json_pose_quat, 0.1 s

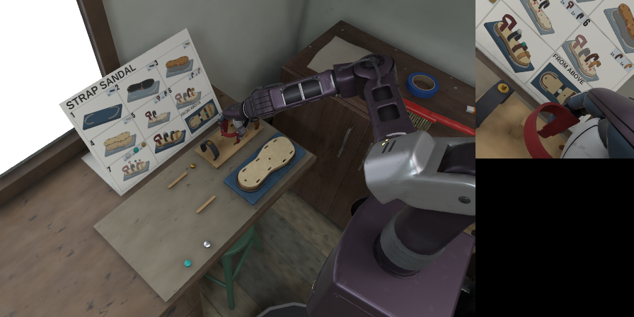R 525 -330 82, 0 0 -100, 99 -17 0, 49, tips 12 8 105, 21 69 105, 5 70 105, -8 34 50, -18 34 45. Base. Camera 137 290 960, 30 -50 -81, -84 -54 3
{"arm": {"position": [0.525, -0.330, 0.082], "rotation": [0.001, 0.764, 0.645, -0.002], "gripper": 0.049, "thumb": [0.012, 0.008, 0.105], "index": [0.021, 0.069, 0.105], "middle": [0.005, 0.070, 0.105], "ring": [-0.008, 0.034, 0.050], "little": [-0.018, 0.034, 0.045]}, "base": [0.000, 0.000, 0.000]}

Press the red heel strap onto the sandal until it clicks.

{"arm": {"position": [0.488, -0.305, 0.093], "rotation": [0.000, 0.766, 0.643, -0.002], "gripper": 0.034, "thumb": [0.014, 0.039, 0.097], "index": [0.019, 0.053, 0.102], "middle": [0.005, 0.054, 0.101], "ring": [-0.008, 0.034, 0.049], "little": [-0.018, 0.034, 0.043]}}
